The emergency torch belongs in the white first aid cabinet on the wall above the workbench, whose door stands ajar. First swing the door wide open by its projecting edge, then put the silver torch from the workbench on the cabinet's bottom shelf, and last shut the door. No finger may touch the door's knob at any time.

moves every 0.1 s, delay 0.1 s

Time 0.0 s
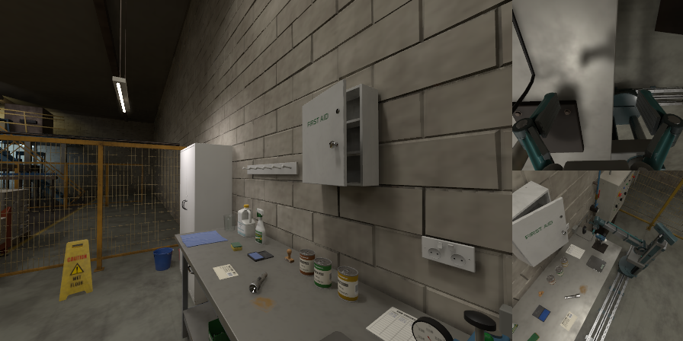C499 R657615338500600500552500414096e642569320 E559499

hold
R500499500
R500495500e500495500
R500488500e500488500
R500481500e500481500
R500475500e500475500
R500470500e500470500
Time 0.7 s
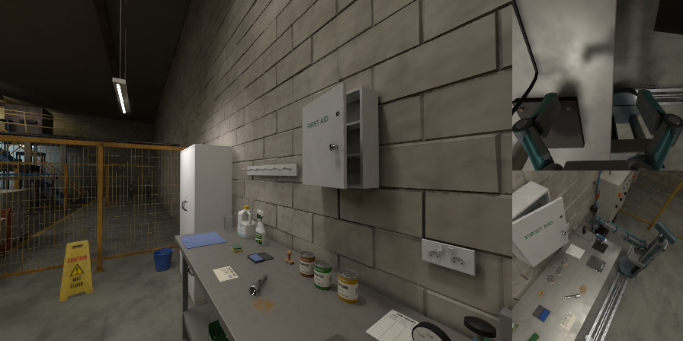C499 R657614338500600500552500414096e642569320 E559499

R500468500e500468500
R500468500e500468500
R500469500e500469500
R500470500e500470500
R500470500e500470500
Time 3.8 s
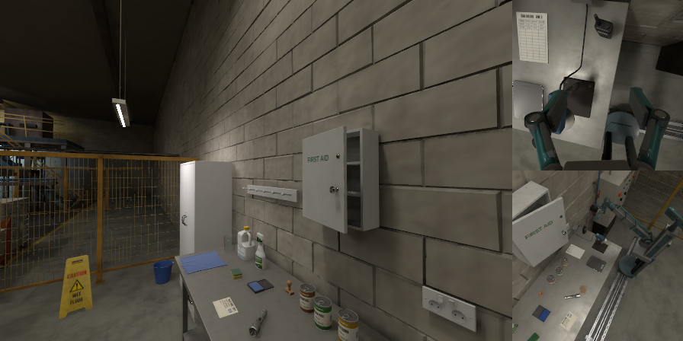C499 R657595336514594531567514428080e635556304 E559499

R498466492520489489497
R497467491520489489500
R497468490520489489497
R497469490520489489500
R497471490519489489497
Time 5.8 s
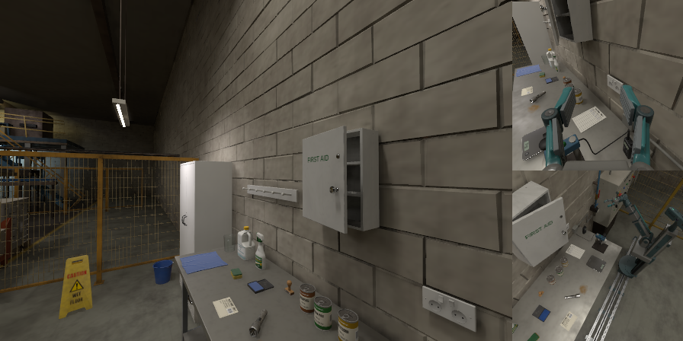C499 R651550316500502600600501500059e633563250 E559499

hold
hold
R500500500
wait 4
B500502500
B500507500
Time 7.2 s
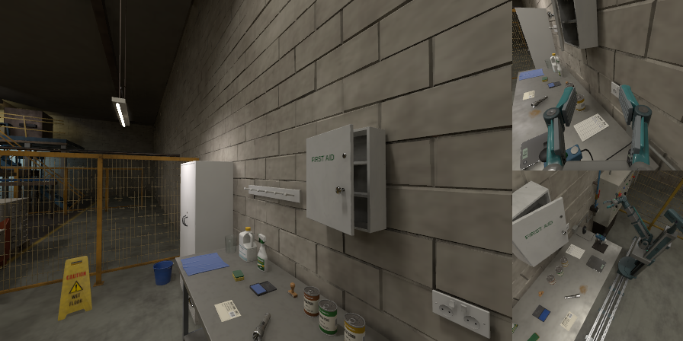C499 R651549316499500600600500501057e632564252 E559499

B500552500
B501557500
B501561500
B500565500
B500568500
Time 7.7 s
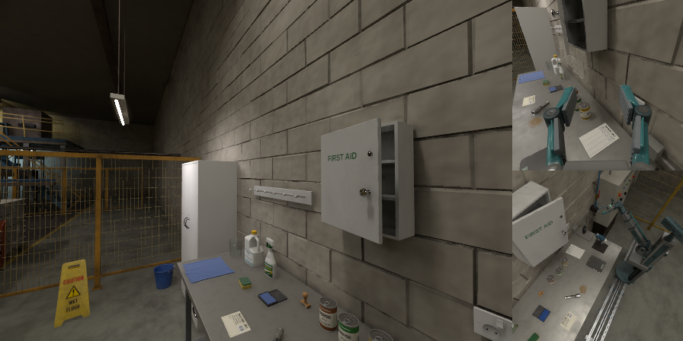C499 R651549316499500600600500501057e632564253 E559499

B500570500
B500570500
B500570500
B500569500
B501566500
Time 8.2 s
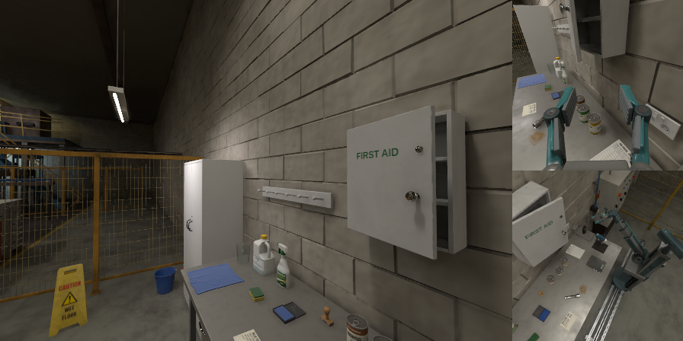C499 R651549316499500600600500501057e634564250 E559499

B501563500
B500559500
B500554500
B500548500
B500542500
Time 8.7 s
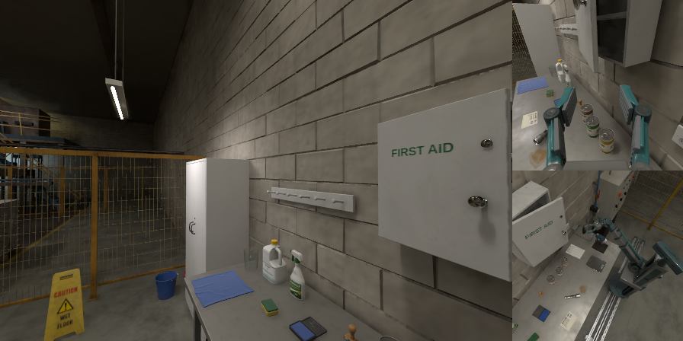C499 R651549316499500600600500501057e633564251 E559499

B500535500
B500527500
B500519500
B500510500
hold
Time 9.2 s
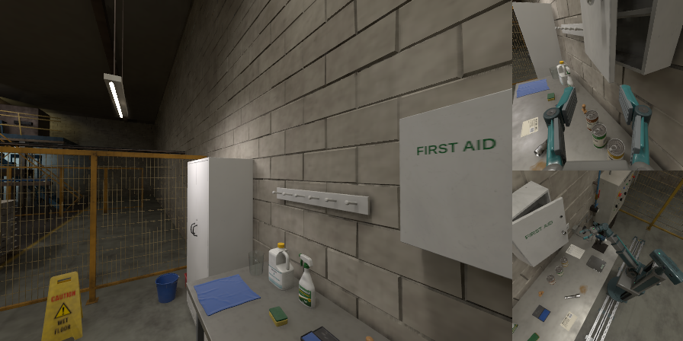C499 R651549316499500600600500501057e634564250 E559499

hold
hold
hold
hold
hold
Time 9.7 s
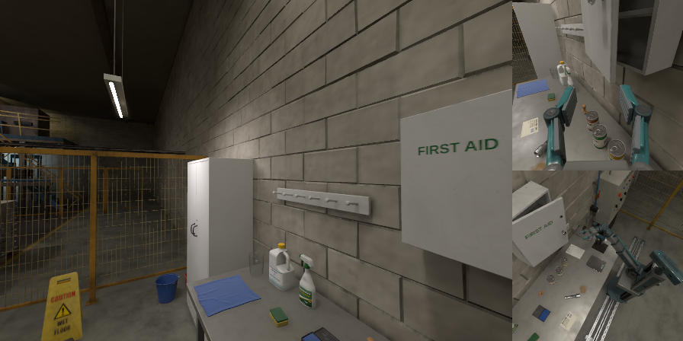C499 R651549316499500600600500501057e634564250 E559499

E499500
E486508
E459522
E426540
E399555
E387561
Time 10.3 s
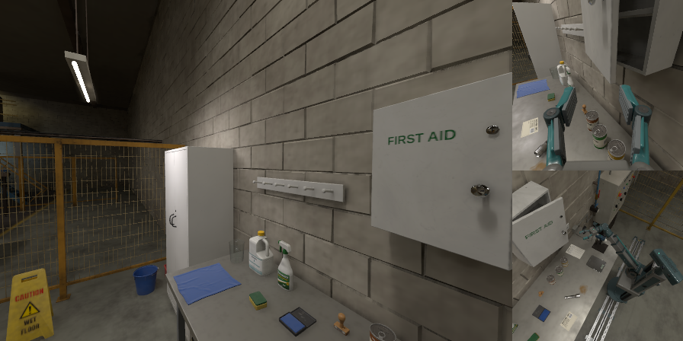C505 R630546343479500598598500521057e626561275 E548505

E396556
E422542
hold
hold
hold
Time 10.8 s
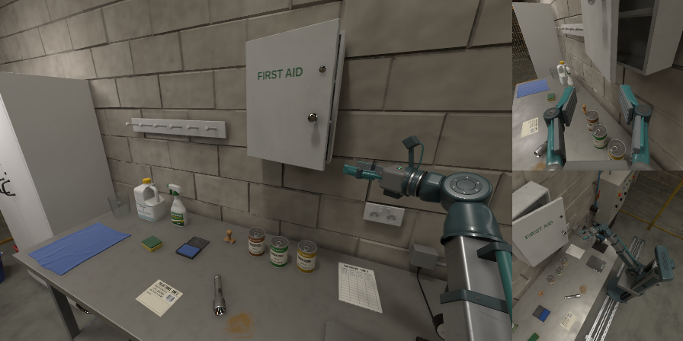C518 R567540387440500580580500560057e593555324 E523519

hold
hold
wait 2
R500500511500496500500
R499501523500492500500
R497501539500488500500
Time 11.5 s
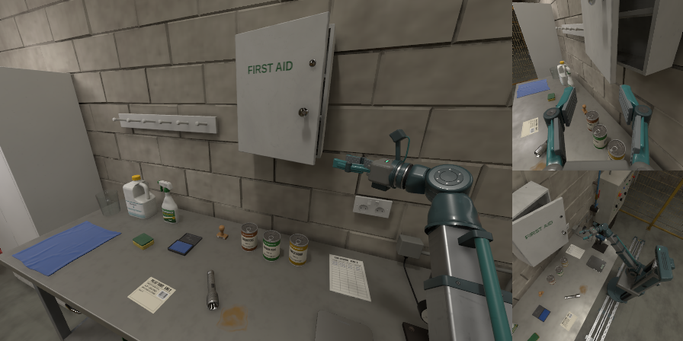C519 R563540390436500577577500564057e592554330 E522519

R493502549500485500496
R486501555500484500500
R478502556500486500492
R471501550500490500500
R467501541500494500497
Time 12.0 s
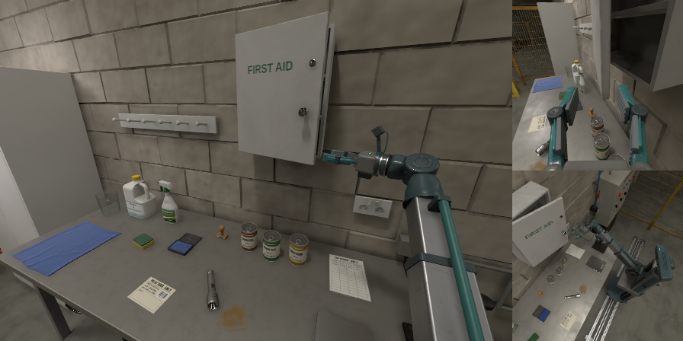C519 R558540411422500563563500578049e594553358 E522519

R470500530500497500500
R477500521
R486500512
hold
hold
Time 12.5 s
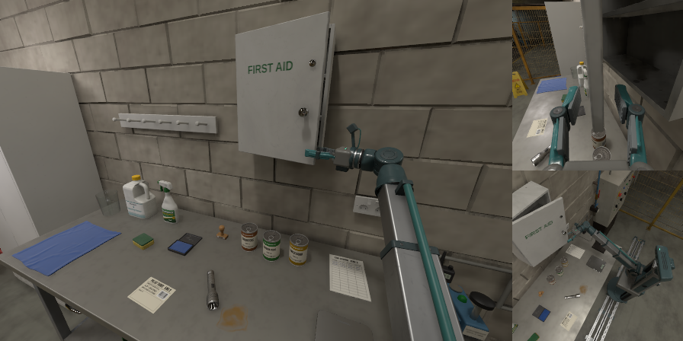C519 R548540422419500559559500581046e587553367 E522519

R499500500500500500467
hold
hold
hold
hold
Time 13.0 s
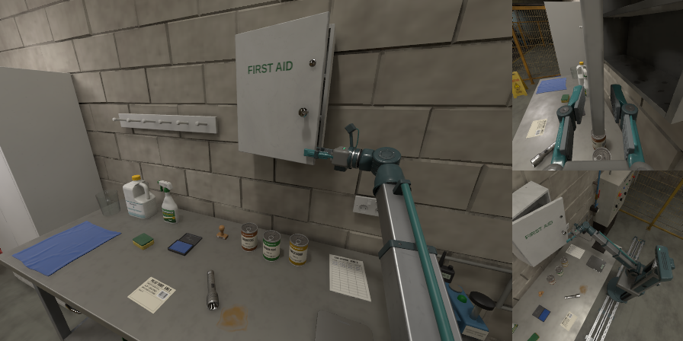C519 R547540422420500559559500580022e587553367 E522519

hold
hold
R500500500500500500497
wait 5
R494500492500503500500
R487500483500507500500
R476500470500513500506
R466500462500517500500
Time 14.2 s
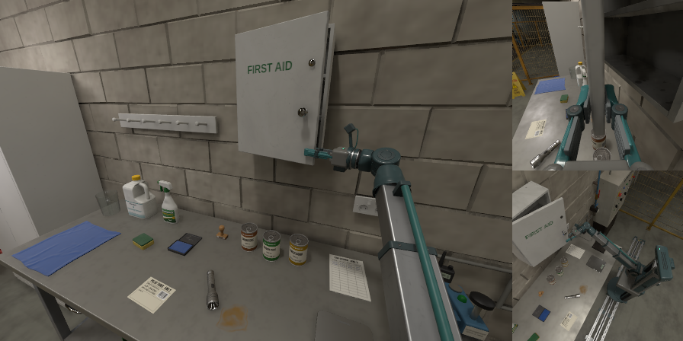C519 R545540419422500563563500578016e581553360 E522519

R457500458500520500500
R451500456500521500500
R446501458500522500500
R443501461500523500500
R442501467500522500500
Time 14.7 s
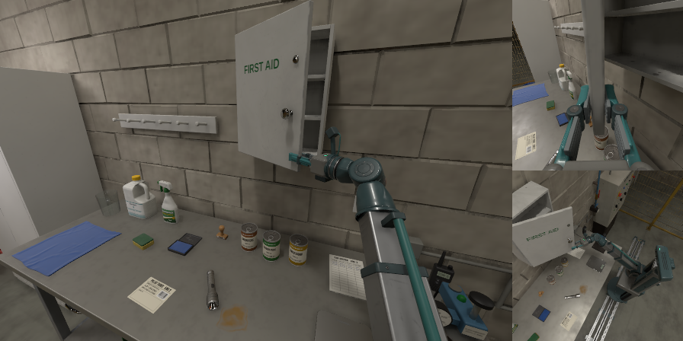C519 R526540401445501584584500555016e553555332 E522519

R442501471500521500500
R443501477501520500500
R443501481500519500500
R442501484500519500500
R441501488500519500500
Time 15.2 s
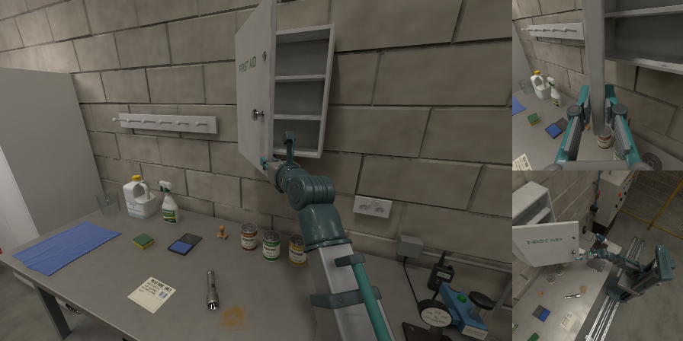C519 R503540390473500596596500527016e520557316 E522519

R439501491500520500500
R436501495500521500500
R433501499499522500500
R430501503499523500500
R429501508499523500500
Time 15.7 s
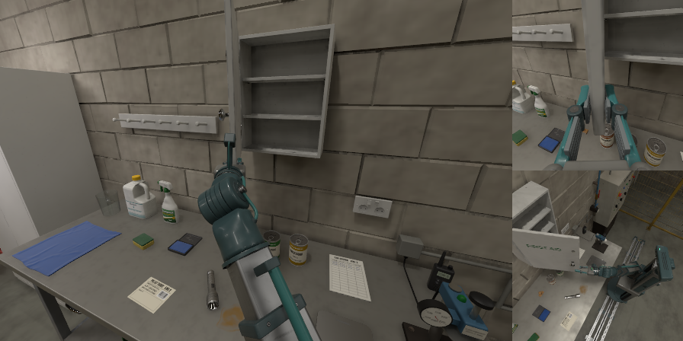C519 R477540386504500600600500496016e483555313 E522519

R429501513500523500500
R431501517500523500500
R435501521500522500500
R442501522500520500500
R453501521499517500500
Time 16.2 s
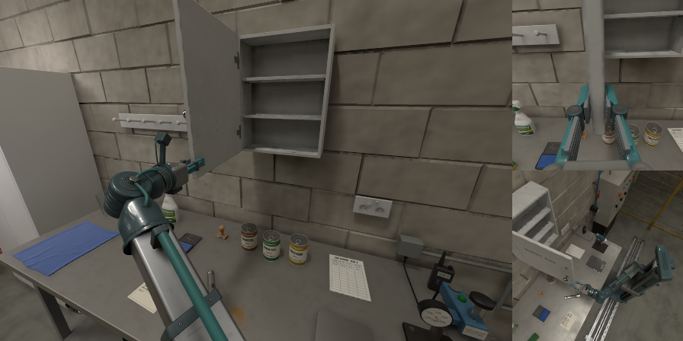C519 R449540390536499593593500464016e442553324 E522519

R465501518499513500500
R479501512
hold
R498501503500501500500
hold
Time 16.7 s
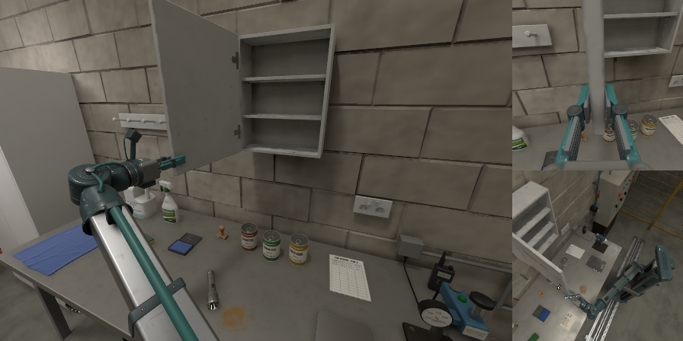C519 R438540395549500587587500451016e427552332 E522519

hold
hold
R500501501500500500515
hold
hold
hold
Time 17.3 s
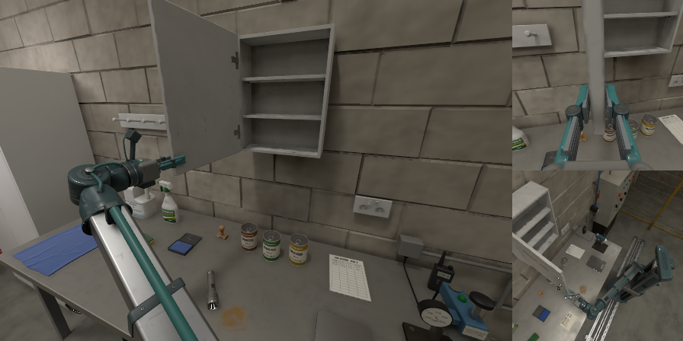C519 R438541395549500587587500451029e427552332 E522519

R500500500
hold
R497502495500500500508
R492506486
R486515475497499500511
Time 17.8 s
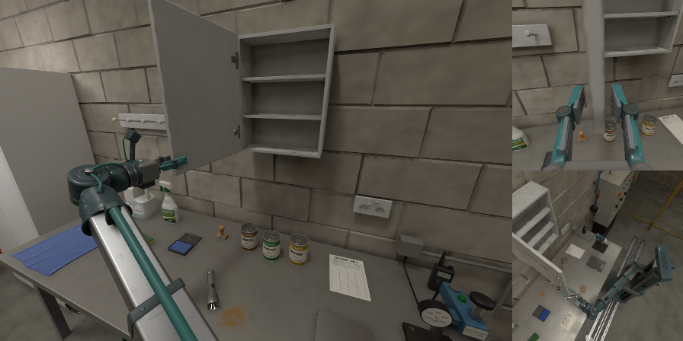C519 R437541395549500587587500451039e427552331 E522519

R482527466494498501500
R484538466488496502506
R488546472483494502500
R494550480479492503500
R497552486478491503500
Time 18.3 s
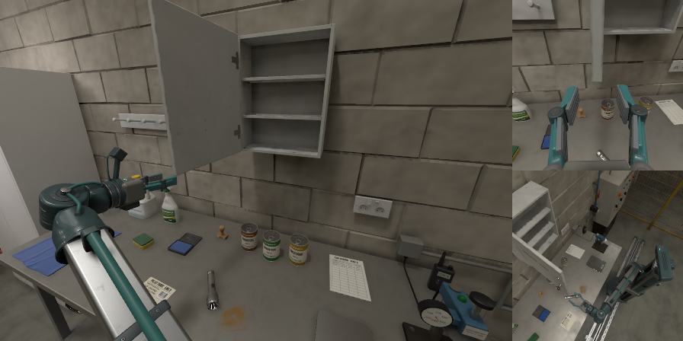C519 R431557382543516589590494457050e425559318 E522519

R499552488477491503503
R500552489477491503500
R501552490476491503500
R502552491476491503500
R503551493476491503500
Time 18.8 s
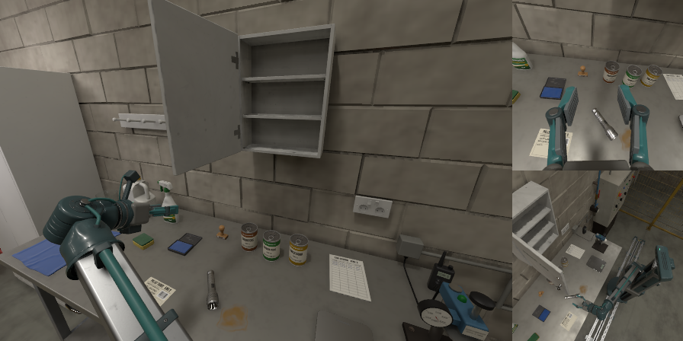C519 R431576378532543584595486471053e430562316 E522519

R505551495476491503500
R508551497476491504503
R510551499477491504500
R512551501477491503500
R514551503477491503500
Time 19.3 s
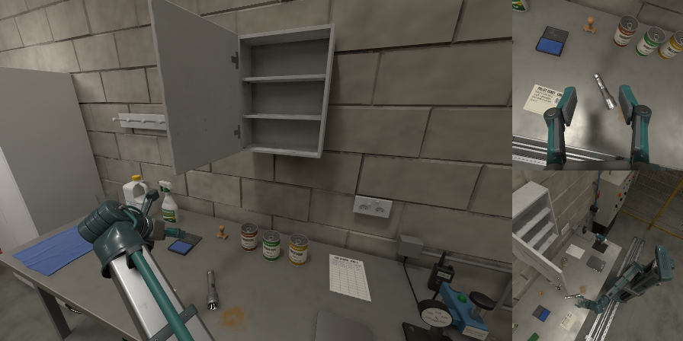C519 R434600376518573566598483491056e441569324 E522519

R516550505476491503500
R518550507476491503500
R520551509476491503500
R522550512477491504500
R525550513477491504500
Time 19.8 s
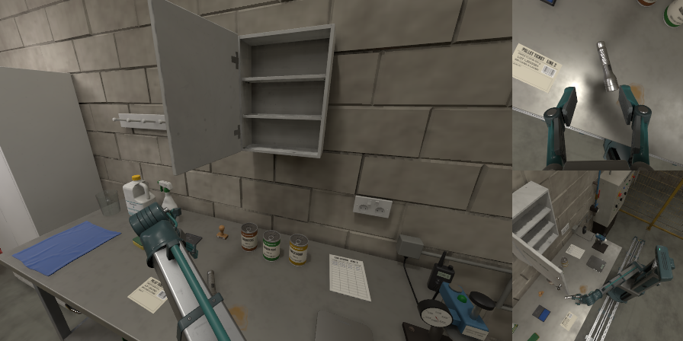C519 R442622379508591539599487509056e453579339 E522519

R526550515477491503500
R527549515477491503500
R526546516478492503500
R523540514481493503500
R519532512485494502500
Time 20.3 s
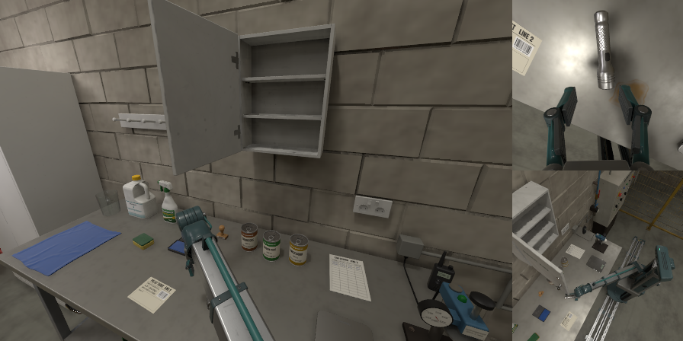C519 R453642386501600509597497524056e465592360 E522519

R513522508489496501500
R508512504
hold
R501501500
hold
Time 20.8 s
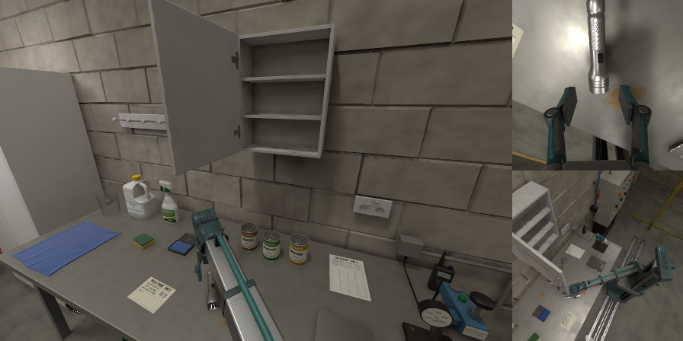C519 R456648388500600499596500527056e469596367 E522519

hold
R498509508
R496519515
R493533524501499500500
R492543528501499500493
R494546524
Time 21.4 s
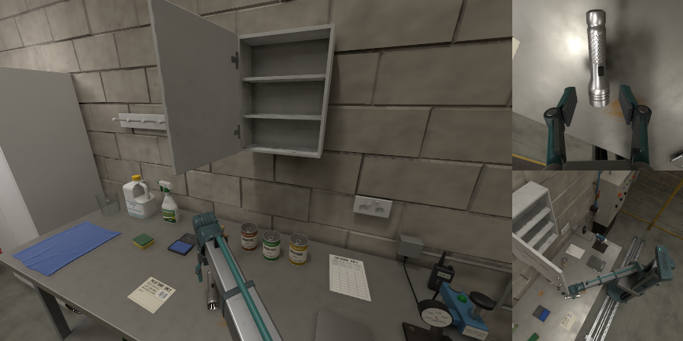C519 R454657394500600500596500528056e467604373 E522519

R496545517500500500490
R498537509
R499528504
R500516501
hold
